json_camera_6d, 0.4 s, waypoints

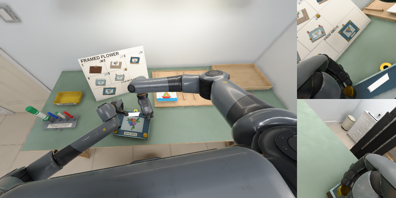R -1 98 729, -1 55 84, 30 80 -52, 20, tips 16 27 124, 25 64 125, 6 64 124, -13 40 67. L -184 77 743, 0 55 84, 4 83 -55, 19, tips 17 -27 124, 25 -64 124, 6 -63 124, -13 -40 66. Base. Head -9 57. Camera 1469, 0 -54 -84
{"right": {"position": [-0.001, 0.098, 0.729], "rotation": [0.953, -0.247, 0.175, 0.303, 0.800, -0.519], "gripper": 0.020, "thumb": [0.016, 0.027, 0.124], "index": [0.025, 0.064, 0.125], "middle": [0.006, 0.064, 0.124], "ring": [-0.013, 0.040, 0.067]}, "left": {"position": [-0.184, 0.077, 0.743], "rotation": [0.999, -0.037, 0.019, 0.042, 0.835, -0.549], "gripper": 0.019, "thumb": [0.017, -0.027, 0.124], "index": [0.025, -0.064, 0.124], "middle": [0.006, -0.063, 0.124], "ring": [-0.013, -0.040, 0.066]}, "base": [0.000, 0.000, 0.000], "head": [-0.156, 0.996]}

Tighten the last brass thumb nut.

{"right": {"position": [0.000, 0.100, 0.729], "rotation": [0.930, 0.313, -0.195, -0.369, 0.777, -0.510], "gripper": 0.000, "thumb": [0.020, 0.059, 0.111], "index": [0.024, 0.051, 0.119], "middle": [0.006, 0.051, 0.118], "ring": [-0.013, 0.040, 0.062]}, "left": {"position": [-0.184, 0.076, 0.743], "rotation": [0.794, 0.504, -0.338, -0.607, 0.660, -0.442], "gripper": 0.001, "thumb": [0.020, -0.058, 0.111], "index": [0.024, -0.048, 0.119], "middle": [0.006, -0.049, 0.118], "ring": [-0.013, -0.040, 0.061]}, "base": [0.000, 0.000, 0.000], "head": [-0.156, 0.996]}
